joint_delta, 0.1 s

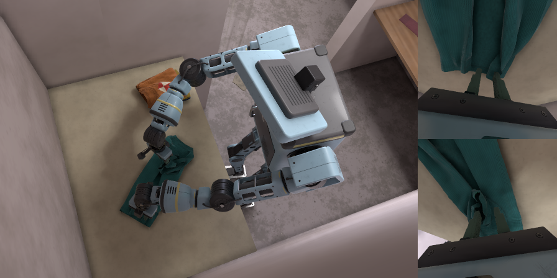R joints 78 10 -92 61 87 -73 -166, 488 -22 64, -14 16 -98, 58 -79 -22, 29. L joints 66 1 -38 29 18 -79 -111, 619 211 40, 12 21 -97, -77 64 5, 26. Torso joints 511. Base. Camera 558 492 1670, -17 -33 -93, -97 20 11

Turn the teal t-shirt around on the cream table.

R521512486555484493582504 L497503499535498472509500 B500500500
